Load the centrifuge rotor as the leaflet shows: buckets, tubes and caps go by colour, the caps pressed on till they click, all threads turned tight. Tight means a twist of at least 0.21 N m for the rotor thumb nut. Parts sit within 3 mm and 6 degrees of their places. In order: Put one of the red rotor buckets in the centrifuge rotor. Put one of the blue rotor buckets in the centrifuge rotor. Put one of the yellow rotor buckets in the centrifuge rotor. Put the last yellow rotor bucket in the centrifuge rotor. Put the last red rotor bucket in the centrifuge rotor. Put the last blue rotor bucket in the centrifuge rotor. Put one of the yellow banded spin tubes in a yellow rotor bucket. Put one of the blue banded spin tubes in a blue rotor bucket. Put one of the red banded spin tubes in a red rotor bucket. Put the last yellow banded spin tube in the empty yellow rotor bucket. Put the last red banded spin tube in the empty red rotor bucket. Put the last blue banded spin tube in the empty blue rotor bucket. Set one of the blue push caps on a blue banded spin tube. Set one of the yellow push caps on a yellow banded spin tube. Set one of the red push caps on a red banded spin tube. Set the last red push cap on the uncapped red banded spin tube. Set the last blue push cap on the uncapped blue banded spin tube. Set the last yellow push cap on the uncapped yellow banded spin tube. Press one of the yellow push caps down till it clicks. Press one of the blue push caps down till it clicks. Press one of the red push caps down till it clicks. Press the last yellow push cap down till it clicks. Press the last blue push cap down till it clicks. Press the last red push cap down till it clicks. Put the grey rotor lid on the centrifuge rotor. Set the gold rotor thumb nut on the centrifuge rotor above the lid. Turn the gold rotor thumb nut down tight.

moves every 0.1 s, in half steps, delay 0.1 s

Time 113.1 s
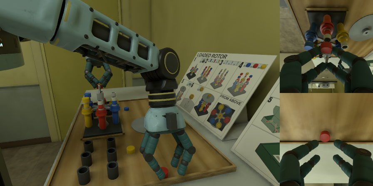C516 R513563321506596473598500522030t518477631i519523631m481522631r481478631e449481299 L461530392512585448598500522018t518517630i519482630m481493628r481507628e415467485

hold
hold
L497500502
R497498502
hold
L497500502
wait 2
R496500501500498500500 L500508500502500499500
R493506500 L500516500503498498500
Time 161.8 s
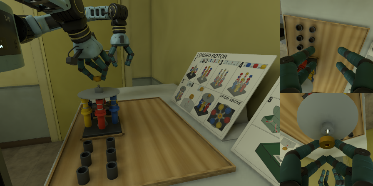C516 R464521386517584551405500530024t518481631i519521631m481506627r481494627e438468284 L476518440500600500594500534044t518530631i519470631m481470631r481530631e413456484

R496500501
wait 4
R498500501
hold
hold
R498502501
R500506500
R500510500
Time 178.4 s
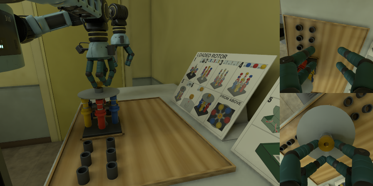C516 R467528382500600500535500594024t518480631i519520631m481506626r481493626e451471306 L476518440500600500594500534044t518530631i519470631m481470631r481530631e413456484

Rt500515495
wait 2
R496498495500528500500
R494498492500558500500
R490498487500594500500
R485500486500620500500
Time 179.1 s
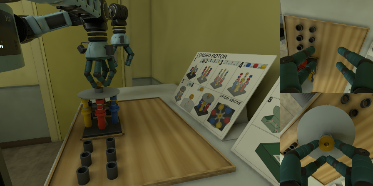C516 R467528381500600500552499586024t518480631i519520631m481506627r481494627e451471306 L476518440500600500594500534044t518530631i519470631m481470631r481530631e413456484

R482500486500634500500
R479500488500642500500e496492491
R477498492500644500500e496488491
R476498498500644500500e498488497
R476500501500644500500e500490503
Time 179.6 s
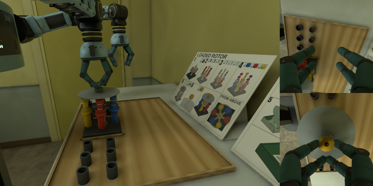C516 R463528379501600500600499508024t518480631i519520631m481506627r481494627e450470303 L476518441500600500594500534044t518530631i519470631m481470631r481530631e413456484

R478500507501644502500
R478500511503644500500
R481500514502644499500
R485498516500646500500
R490498520500646500500
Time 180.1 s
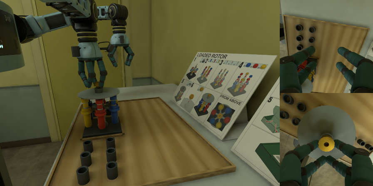C516 R459528381501600500559500420024t518480631i519520631m481506627r481494627e450468304 L476518440500600500594500534044t518530631i519470631m481470631r481530631e413456484

R494498522501646502500i499478491e506488521
R498500521502644499500
R503500520502644499500
R507500520500644500500i499478491
R510498517501644502500i499478491
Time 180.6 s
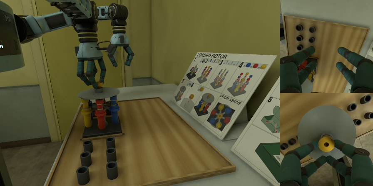C516 R458528385501600500462500407024t518480631i519520631m481506627r481494627e451466309 L476518441500600500594500534044t518530631i519470631m481470631r481530631e413456484

R514498515502644499500i499478491e503490518
R517498510502644499500i498478491e502490516
R519498506502644499500i498478491e501488514
R520498503502644499500i498478491e500490510
R520500497500644500500i498478491e499490506
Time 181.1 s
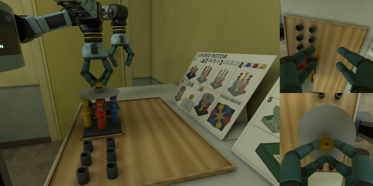C516 R462528388500600500401500484024t518480631i519520631m481506627r481494627e452465312 L476518441500600500594500534044t518530631i519470631m481470631r481530631e413456484

R520500493500644500500i498478491
R519498488500644500500i498478491
R516498485502644499500i498478491
R511498482502642499500i498478491
R508498481502626499500i498478491
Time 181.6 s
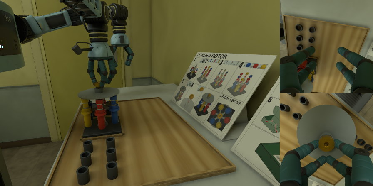C516 R466528386500600500434500575024t518480631i519520631m481506627r481494627e452463312 L476518441500600500594500534044t518530631i519470631m481470631r481530631e413456484

R505500484500604500500t501511497i498483494m500496498r500504498
R502500489500568500500t500504499i499494498m500499499r500501499
Rt500499500i500501500m500501500r500499500
Rt500497500i500503500m500503500r500497500
Rt500495500i500505500m500505501r500495501
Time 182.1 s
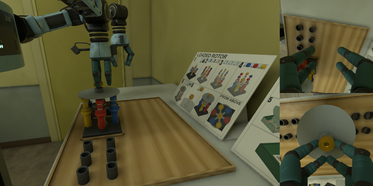C516 R467528384500600500486500599027t518479631i519522631m481507627r481492627e451462310 L476518440500600500594500534044t518530631i519470631m481470631r481530631e413456484

Rt500492500i500507500m500514503r500487503
R497498500t500495500i500504500m500515504r500485504
Rt500498500i500501500m500514503r500487503
Rt500501500m500509502r500491502
hold
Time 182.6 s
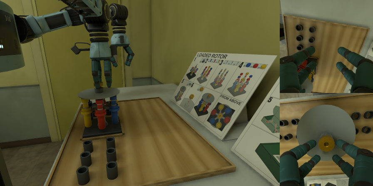C516 R467528384501600500487500599039t518472631i519527632m481522630r481478630e451462310 L476518440500600500594500534044t518530631i519470631m481470631r481530631e413456484

hold
Rm500502500r500498500
hold
Rr500499500
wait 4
R499500498
hold
hold
R497500502500474500500
R494500509500444500500e503500510
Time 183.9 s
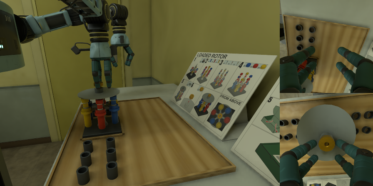C516 R467528384501600500486500599037t518473631i519527632m481526631r481474631e451462310 L476518440500600500594500534044t518530631i519470631m481470631r481530631e413456484

R491500514500406500500e505502516
R488500517500380500500
R485498516500364500500
R481498514500358500500
R478498511500356500500
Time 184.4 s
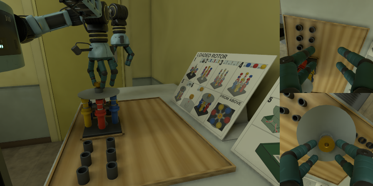C516 R466529387500600500424500565037t518473631i519527632m481526631r481474631e451463312 L476518441500600500594500534044t518530631i519470631m481470631r481530631e413456484

R476500505500356500500
R477500502500356500500
R476500498500356500500e500506497
R475500494500356500500
R477498490500358500500
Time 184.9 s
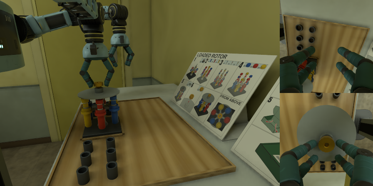C516 R461529388500600500405500469037t518473631i519527632m481526631r481474631e452465312 L476518440500600500594500534044t518530631i519470631m481470631r481530631e413456484

R481498484500358500500
R484498479500356500500
R489500478500356500500
R492500476500356500500e494504479
R496500478500356500500
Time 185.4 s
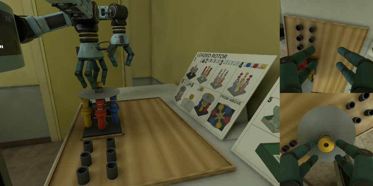C516 R458528384500600500476500403037t518473631i519527632m481526631r481474631e451467309 L476518440500600500594500534044t518530631i519470631m481470631r481530631e413456484

R500498477500356500500
R506498478500356500500
R510500480500356500500
R514500482500356500500
R518500487500356500500e497504490
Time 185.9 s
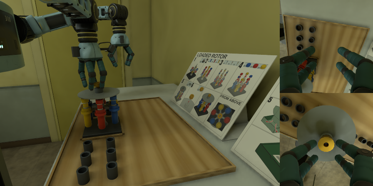C516 R459529380500600500570500429037t518473631i519527632m481526631r481474631e450469305 L476518440500600500594500534044t518530631i519470631m481470631r481530631e413456484

R520500490500356500500
R521498494500356500500
R520498500500356500500
R519498506500356500500
R518500511500356500500
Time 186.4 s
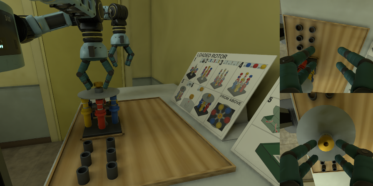C516 R464528379500600500598500522037t518473631i519527632m481526631r481474631e450470303 L476518440500600500594500534044t518530631i519470631m481470631r481530631e413456484

R517500512500360500500
R512500513500374500500e506500518
R507498512500396500500t500507499i500493499m500494500r500506500
R504498509500432500500t500513499i500487499m500488500r500512500
R501498504t500512500i500487500m500488500
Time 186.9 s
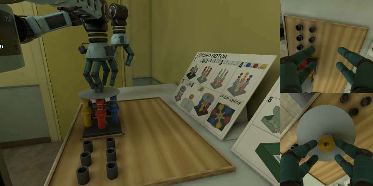C516 R467529381500600500544500590032t518476631i519524631m481524631r481476631e451471306 L476518440500600500594500534044t518530631i519470631m481470631r481530631e413456484

Rt500501500i500497500m500494500r500506500
Rt500504498i500492497m500496498r500503498
Rt500509495i500483493m500491495r500509495
Rt500513494i500479491m500487493r500513493
Rt500513495
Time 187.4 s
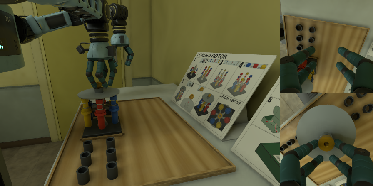C516 R467529382499600500535500593026t518479631i519521631m481512629r481488628e451471307 L476518440500600500594500534044t518530631i519470631m481470631r481530631e413456484

Rt500515496i500479492m500492497r500509497
Rt500515496r500505499
hold
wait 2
R495498496502526499500
R493498490502556499500
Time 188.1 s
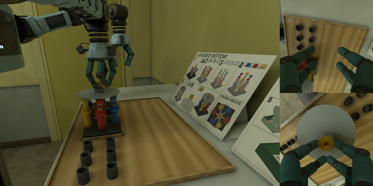C516 R467529382500600500536500593026t518479631i519521631m481506627r481494627e451471307 L476518440500600500594500534044t518530631i519470631m481470631r481530631e413456484

R488498487500594500500
R486498485500620500500
R480500487500636500500t500513496i500480493m500497499r500503499
R477500490500642500500t500514496i500478492m500495498r500505498e496492491
R477500492500644500500
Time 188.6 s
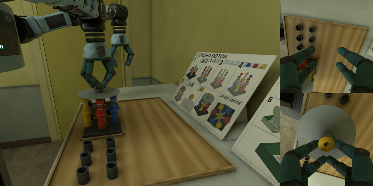C516 R465529379500600500588500547025t518480631i519521631m481507627r481494627e450471304 L476518440500600500594500534044t518530631i519470631m481470631r481530631e413456484

R476498498500644500500t501514495
R477500502500644500500
R478500507500644500500
R478500511500644500500e503488510
R482498516500644500500
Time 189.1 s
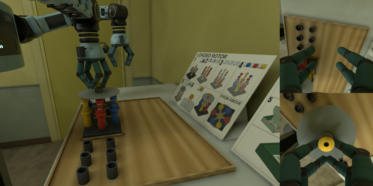C516 R460529379500600500586500449025t519479631i519521631m481506627r481494627e450470303 L476518440500600500594500534044t518530631i519470631m481470631r481530631e413456484

R486498518500644500500
R490498520500646500500
R494500522500646500500
R500500523500646500500
R504500522500644500500e506492525
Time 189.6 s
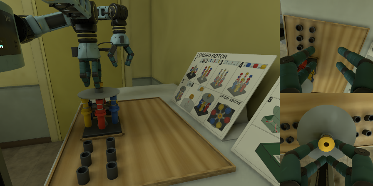C516 R458529383500600500502500400025t519480631i519521631m481506627r481494627e451468307 L476518441500600500594500534044t518530631i519470631m481470631r481530631e413456484

R507498520502644499500e504488522
R512500516500644497500e503484520
R515500514499644498500
R518498511500644500500
R520498507500644500500
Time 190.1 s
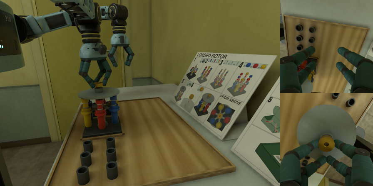C516 R460529387500600500416500446025t519480631i519521631m481506627r481494627e452465311 L476518441500600500594500534044t518530631i519470631m481470631r481530631e413456484

R521498502502644499500
R520500497500644500500
R520500493500644500500
R519500488500644500500e496488495
R515498484499644498500
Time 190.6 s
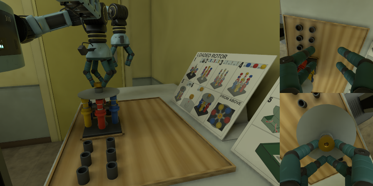C516 R465529388499600500410499544025t519480631i519521631m481506627r481494627e452465313 L476518441500600500594500534044t518530631i519470631m481470631r481530631e413456484

R513498480499642498500
R508500481500626500500
R505498484500604500500t500510497i501483494m500496498r500504498
R502498489500566500500t500503499i500494498m500499499r500501499
R498498494499534498500t500499500i500501500m500501500r500499500
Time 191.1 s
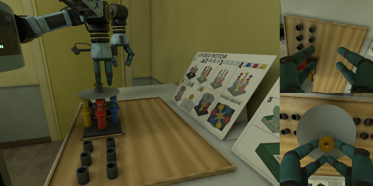C516 R467529384500600500478500597025t519480631i519521631m481506627r481494627e451462310 L476518440500600500594500534044t518530631i519470631m481470631r481530631e413456484

Rt500497500i500503500m500503500r500497500
Rt500495500i500505500m500505501r500495501
Rt500493500i500506500m500514503r500486503
Rt500495500i500503499m500515503r500485503
Rt500499500m500513503r500486503
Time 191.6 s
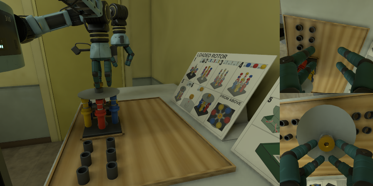C516 R467529384500600500487500599037t519473631i519527632m481514628r481486628e451462310 L476518440500600500594500534044t518530631i519470631m481470631r481530631e413456484

Rm500509502r500491502
hold
hold
R498500504500474500500r500498500
R496500508500444500500
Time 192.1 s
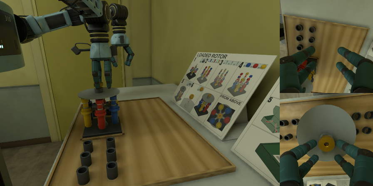C516 R467529384500600500486500599038t519473631i519527631m481526631r481475631e451462310 L476518440500600500594500534044t518530631i519470631m481470631r481530631e413456484

R492500513500406500500r500499500
R488498517500380500500
R485498516500364500500e505508514
R481498514502358499500e504506512
R478500511502358499500
